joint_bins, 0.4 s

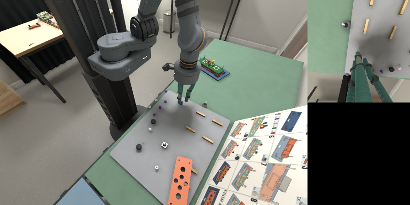R joints -50 65 24 132 -7 28 -75, 428 49 52, 0 0 -100, 81 -59 0, 26. Torso joints 719. Base. Camera 605 -362 572, -41 47 -78, 79 61 -5

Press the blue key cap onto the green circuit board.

126 130 140 130 132 112 132 52 128 128 128 128
